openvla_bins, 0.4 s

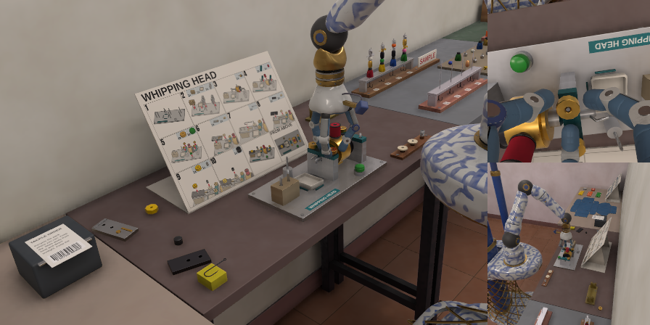R 196 -35 1127, 9 89 44, -99 13 -4, 34, tips 0 -24 147, 21 12 147, -23 15 148. Base. Camera 581, -9 -89 -45

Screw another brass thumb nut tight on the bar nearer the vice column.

129 129 129 119 42 85 42 128 132 126 124 126 126 133 125 126 128 128 128
